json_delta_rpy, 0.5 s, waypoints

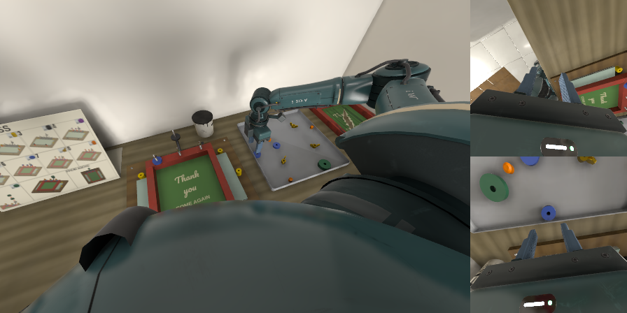R 418 -327 877, 1 0 -100, -99 11 -1, 48. L 318 350 1037, -1 0 -100, 71 -71 -1, 45. Base. Head -31 53. Camera 92 -39 1366, 52 -31 -80, -51 -86 0

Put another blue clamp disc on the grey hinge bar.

{"right": {"position": {"x": -6.9, "y": -21.1, "z": -27.0}, "rotation": {"roll": 0.0, "pitch": 0.0, "yaw": -4.0}}, "left": {"position": {"x": -0.2, "y": 0.2, "z": -0.2}}, "base": {"forward": 0.1, "left": -0.3, "turn_left": 0.0}}
